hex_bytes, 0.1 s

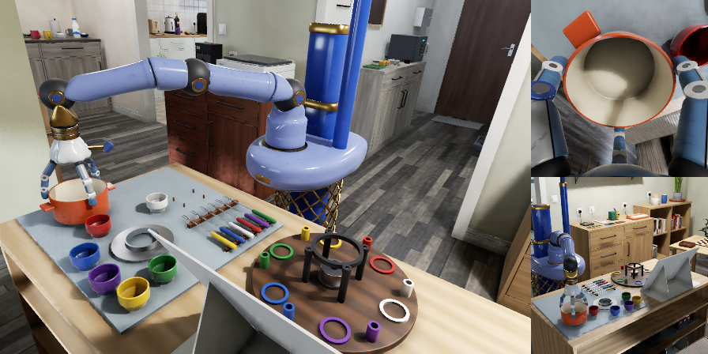R -472 447 790, 0 100 0, -17 0 -99, 137, tips 0 -77 148, 67 39 147, -65 38 148. Base. Camera 531, 2 44 90, 100 -6 0

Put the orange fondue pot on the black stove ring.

8008008008008008002B28008628027877B97FA8777BD7F6800800800
